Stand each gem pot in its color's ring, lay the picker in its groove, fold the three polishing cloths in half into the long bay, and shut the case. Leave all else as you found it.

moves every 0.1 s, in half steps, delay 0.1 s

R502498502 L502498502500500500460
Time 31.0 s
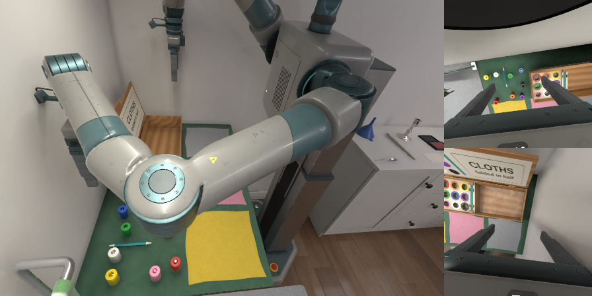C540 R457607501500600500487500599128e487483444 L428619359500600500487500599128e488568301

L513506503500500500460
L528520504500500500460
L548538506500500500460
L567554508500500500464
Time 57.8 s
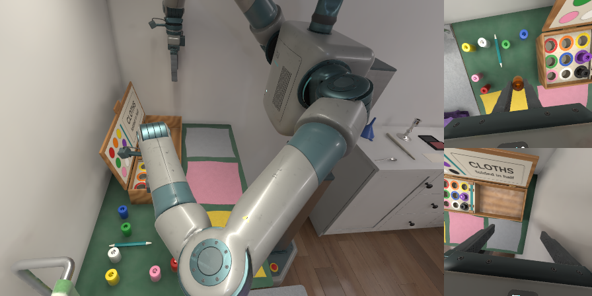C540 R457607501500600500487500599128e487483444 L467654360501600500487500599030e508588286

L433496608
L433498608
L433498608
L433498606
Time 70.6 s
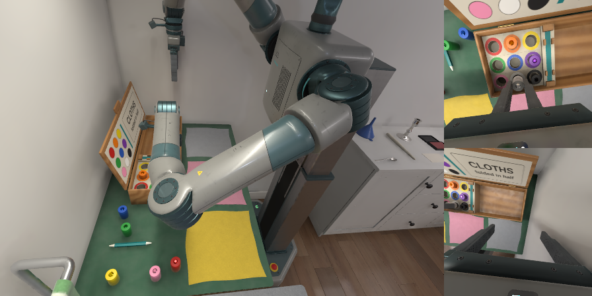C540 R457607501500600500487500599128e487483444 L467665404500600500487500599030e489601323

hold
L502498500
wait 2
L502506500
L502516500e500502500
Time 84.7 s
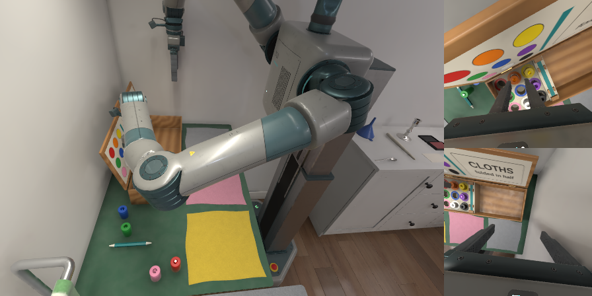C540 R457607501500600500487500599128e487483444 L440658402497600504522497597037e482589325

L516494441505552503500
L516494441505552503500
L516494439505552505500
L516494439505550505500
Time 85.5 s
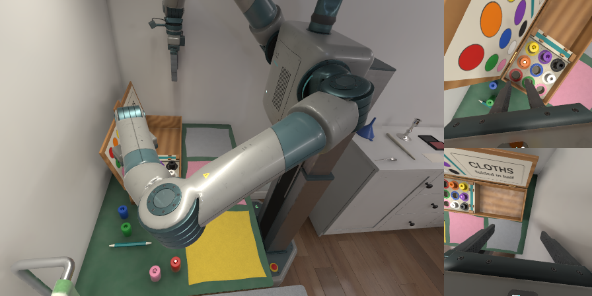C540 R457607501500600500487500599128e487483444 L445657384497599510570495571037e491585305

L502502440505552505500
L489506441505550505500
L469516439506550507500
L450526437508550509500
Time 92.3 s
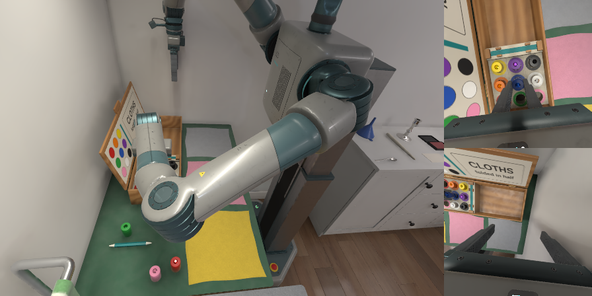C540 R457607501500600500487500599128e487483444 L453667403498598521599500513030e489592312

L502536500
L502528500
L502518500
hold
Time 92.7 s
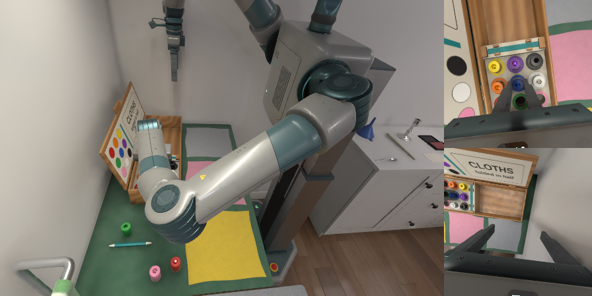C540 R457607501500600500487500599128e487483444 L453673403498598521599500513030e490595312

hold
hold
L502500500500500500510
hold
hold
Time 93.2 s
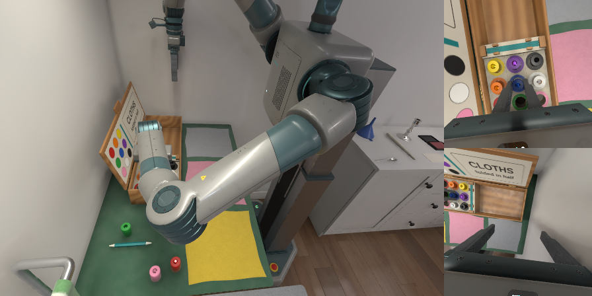C540 R457607501500600500487500599128e487483444 L453674403498598521599500513031e491596312

hold
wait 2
L502476502
L502452500
L497424488
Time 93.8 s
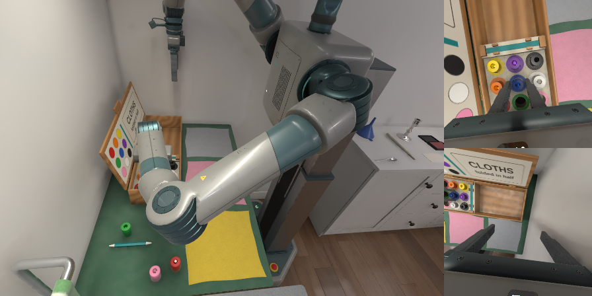C540 R457607501500600500487500599128e487483444 L454674402498598521599500513040e491596312

L494414473498500500500
L486430444494500499500
L480456416489500498500e507454458
L474484395487500499500e514460452
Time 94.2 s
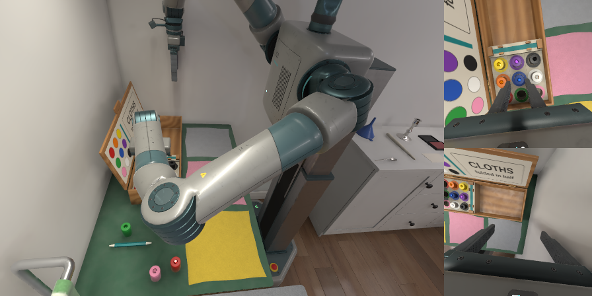C540 R457607501500600500487500599128e487483444 L453662399497598520599500513040e490589309

L471498385487500499500
L471506382487500499500
L470508380485500499500
L470510380485500499500
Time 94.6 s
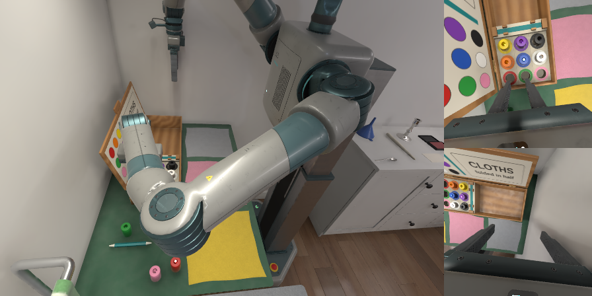C540 R457607501500600500487500599128e487483444 L448661383498599514599500513040e493584301

L470510380485500499500
L470510380485500499500
L471512382485500499500
L473528391487500499500
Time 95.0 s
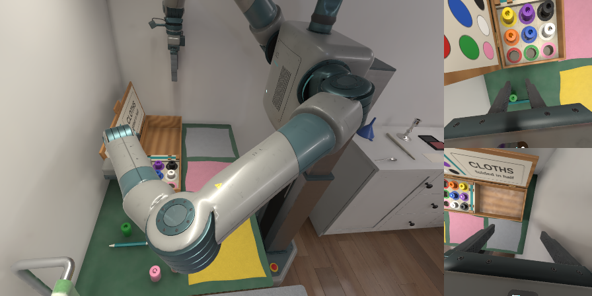C540 R457607501500600500487500599128e487483444 L444663364499600507599500513040e497581295

L476550409489500498500
L485578438e507528505
L493596467e501540516
L499592486
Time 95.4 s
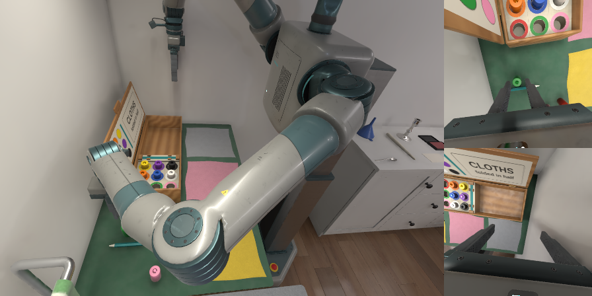C540 R457607501500600500487500599128e487483444 L440669349500600501599499513040e500582292

L502572498
L500544500
hold
hold
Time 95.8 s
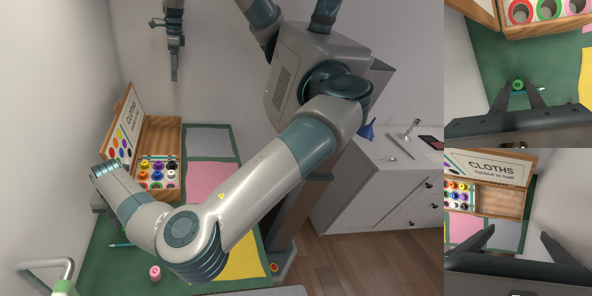C540 R457607501500600500487500599128e487483444 L439682347501600501599499513040e500588294

L502500502
hold
hold
L502498502498500500495
hold
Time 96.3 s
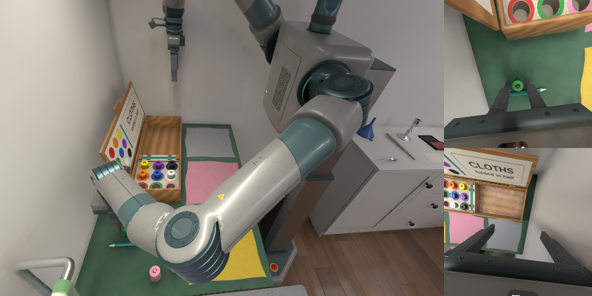C540 R457607501500600500487500599128e487483444 L439683347500600500599500513040e500588294

L502498502500500500495
hold
hold
L502498502500500500495
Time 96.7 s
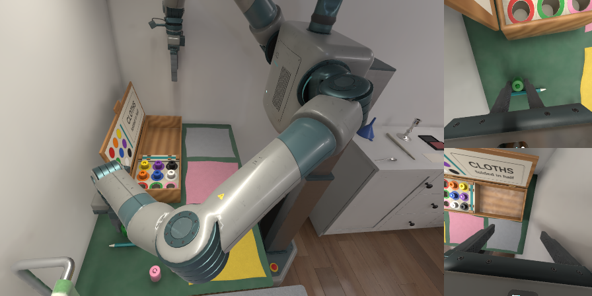C540 R457607501500600500487500599128e487483444 L439683347500600500599500513035e500588294

hold
L500498502500500500495
L500498502500500500495
hold
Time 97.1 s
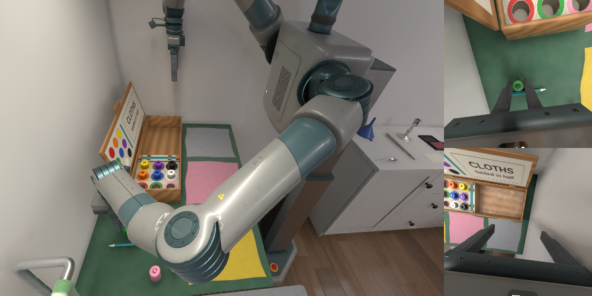C540 R457607501500600500487500599128e487483444 L439683347500600500599500513031e500588294

hold
hold
L502496502500500502504
hold
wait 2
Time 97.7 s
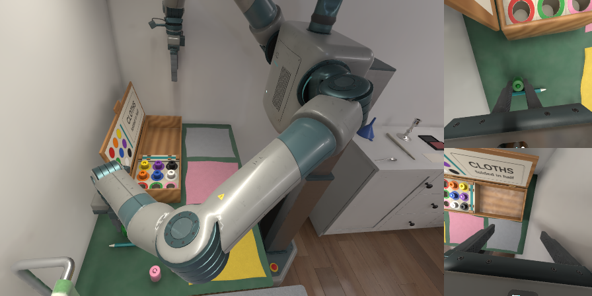C540 R457607501500600500487500599128e487483444 L439683347500600501599500513030e500588294

L502476500
L502450500
L502416500
L502392502
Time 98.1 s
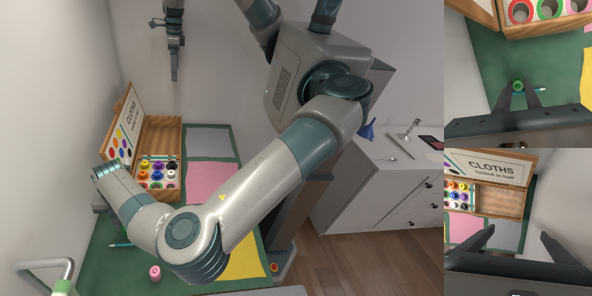C540 R457607501500600500487500599128e487483444 L439680347500600501599500513030e501587293

L503378505
L507376515e486436491
L519398541e477450507
L530424571
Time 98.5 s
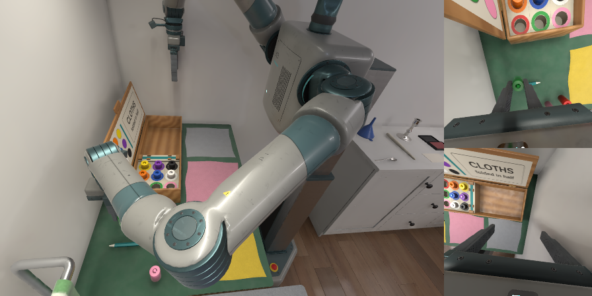C540 R457607501500600500487500599128e487483444 L439664348499600501599501513030e500579290

L541456598500500498500
L547478613
L550490618
L550496620
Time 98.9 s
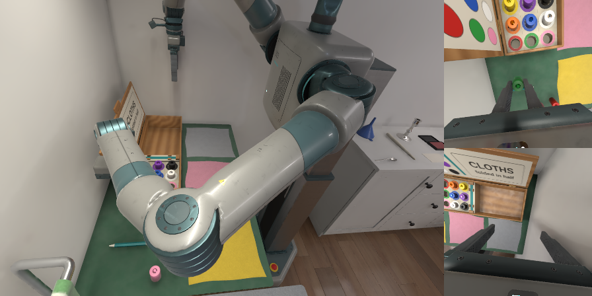C540 R457607501500600500487500599128e487483444 L444655360500600500599500513030e496576293

L551498622
L550504618
L544528603
L536554582
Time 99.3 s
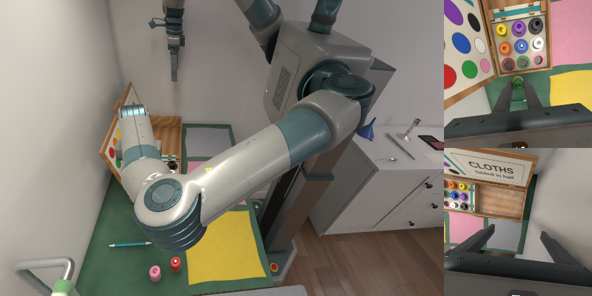C540 R457607501500600500487500599128e487483444 L451654378500600500599500513030e490579303

L523566552e487542546
L512562528
L506542511
hold
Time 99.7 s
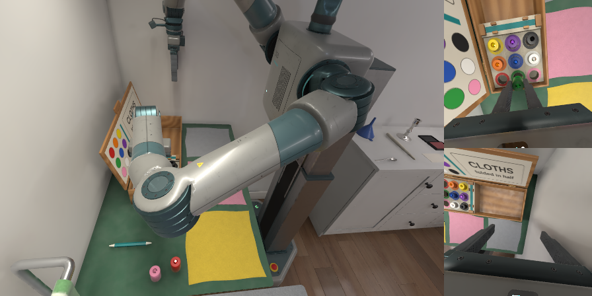C540 R457607501500600500487500599128e487483444 L455663388500600500599500513030e487585310

hold
hold
hold
L502506500
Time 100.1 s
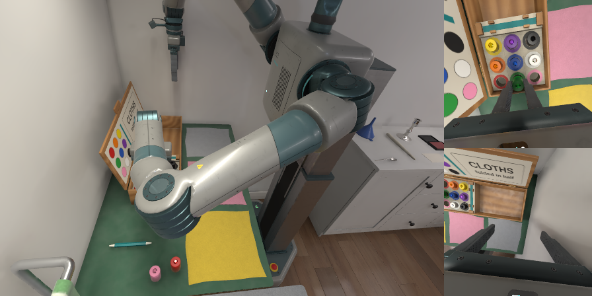C540 R457607501500600500487500599128e487483444 L455666389500600501599500513030e487586311

L502516500
L502530500
L502538500
L502536500
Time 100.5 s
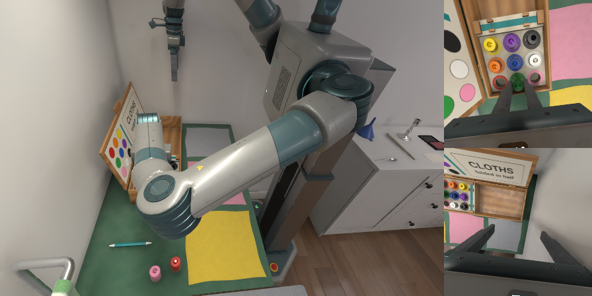C540 R457607501500600500487500599128e487483444 L455669389500600500599500513030e488587311

L502528500
L502518500
hold
hold
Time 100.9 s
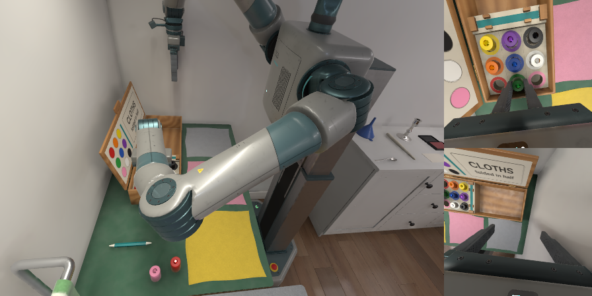C540 R457607501500600500487500599128e487483444 L455673388500600501599500513030e489590312

hold
hold
L502498502500500500510
hold
hold
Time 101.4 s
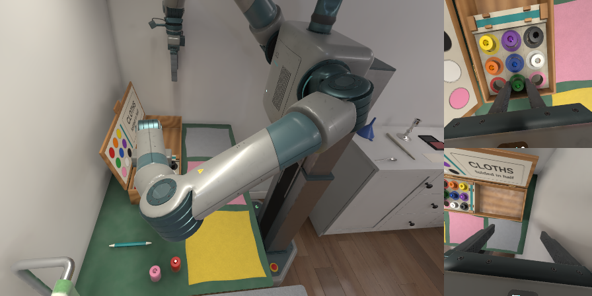C540 R457607501500600500487500599128e487483444 L455674388500600501599500513040e489591312

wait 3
L502476500
L502452498
L503424487
L508414470
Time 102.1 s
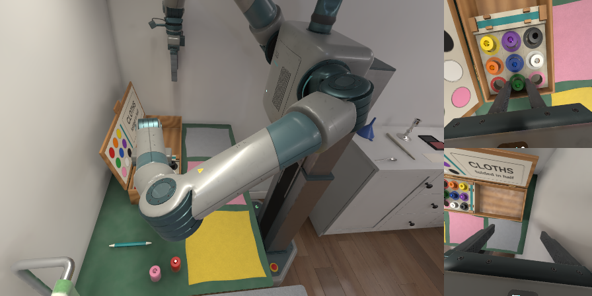C540 R457607501500600500487500599128e487483444 L455671388500600501599500513040e488589311

L514430442
L520456412
L526484392e553476413
L526496382e562478409
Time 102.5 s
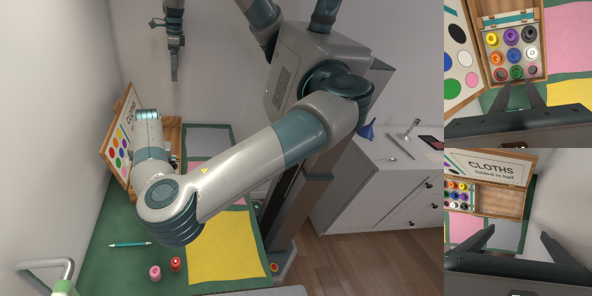C540 R457607501500600500487500599128e487483444 L457661382500600501599500513040e491583304

L528504380e569480410
L528506380e573484413
L528506380e575484419
L528506380e577482422
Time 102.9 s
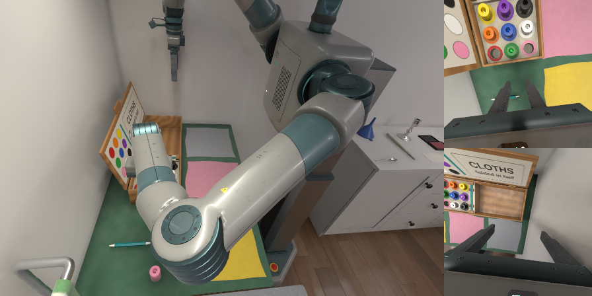C540 R457607501500600500487500599128e487483444 L461661363500600501599500513040e501580290

L528506380
L528506380
L528506380
L526506380
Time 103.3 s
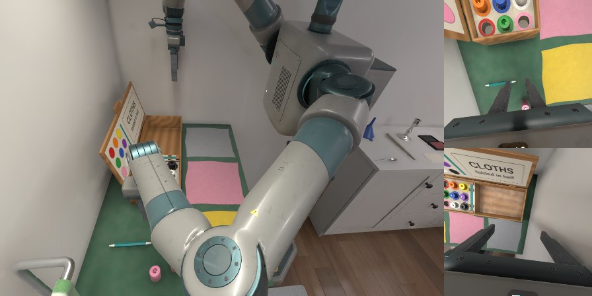C540 R457607501500600500487500599128e487483444 L465662345500600501599500513040e514577277

L526506380498500500500
L526510382
L526526390
L523548405
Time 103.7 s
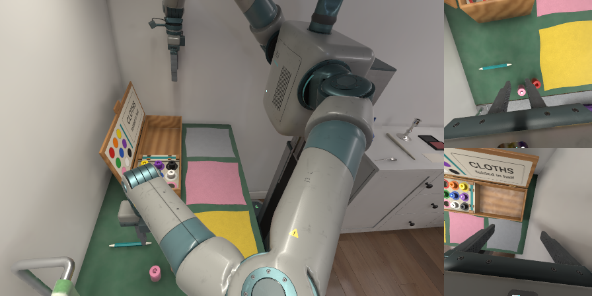C540 R457607500500600500487500599128e487483444 L468663326500600501599500513040e527574268

L517576435e529516490
L509594463
L503590487
L502572498
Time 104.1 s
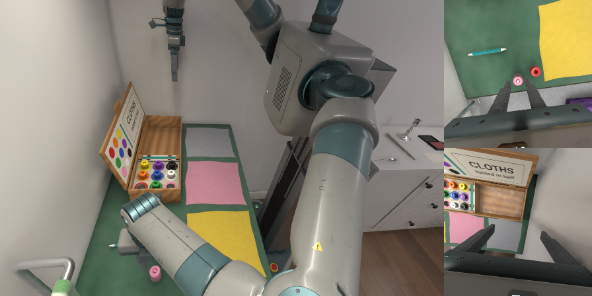C540 R457607500500600500487500599128e487483444 L471673314500600500599500513040e534576265

L502544502
hold
hold
hold
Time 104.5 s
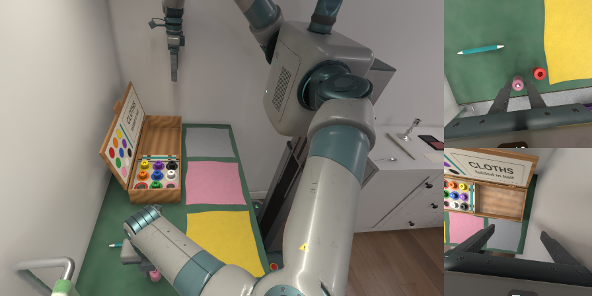C540 R457607501500600500487500599128e487483444 L471682314500600500599500513040e533580267

hold
hold
L502498502500500500495
hold
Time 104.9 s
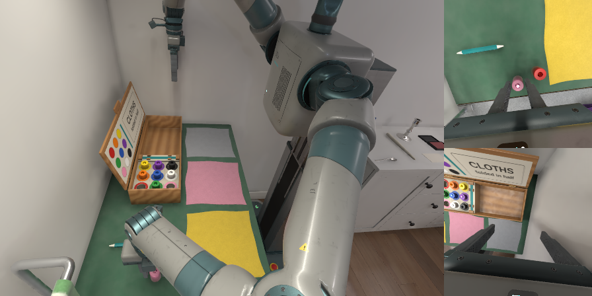C540 R457607501500600500487500599128e487483444 L471683314500600500599500513038e533580267

L502498502500500500495
hold
L500498502500500500495
hold
L500498502500500500495
L500498502500500500504
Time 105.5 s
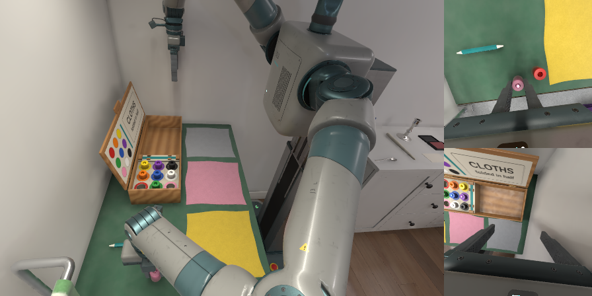C540 R457607501500600500487500599128e487483444 L471683314500600500599500513030e533580267

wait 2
L502476502
L502452502
L502420502
L502398502
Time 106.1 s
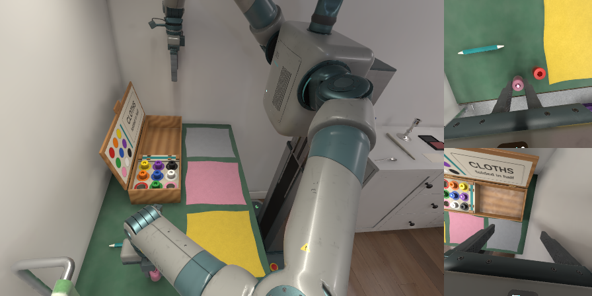C540 R457607501500600500487500599128e487483444 L471681314500600500599500513030e533579266

L503386503
L503382512
L501398535e485462499
L501418563e466476511
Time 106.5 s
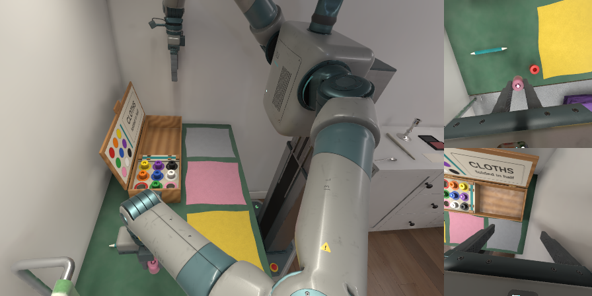C540 R457607501500600500487500599128e487483444 L471665314500600500599500513030e536573264

L501448592e444490524
L499472609
L499488619
L499494621
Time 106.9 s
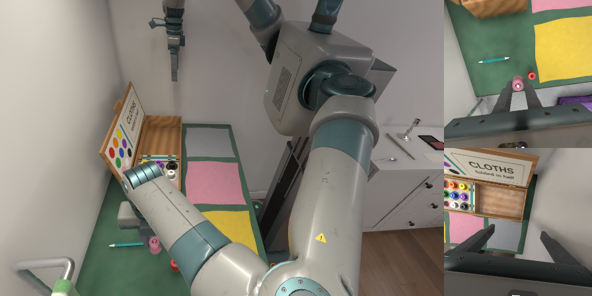C540 R457607501500600500487500599128e487483444 L471655325500600500599500513030e530570266

L502496622
L502498622
L502498624
L500498625
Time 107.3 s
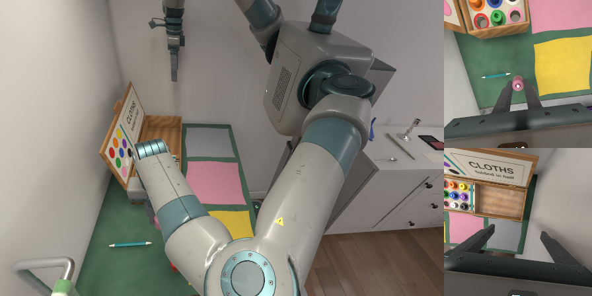C540 R457607501500600500487500599128e487483444 L471654343500600500599500513030e518573274

L498498625e413518580
L500498623e416516583
L500496623e419518589
L500498623e423522592
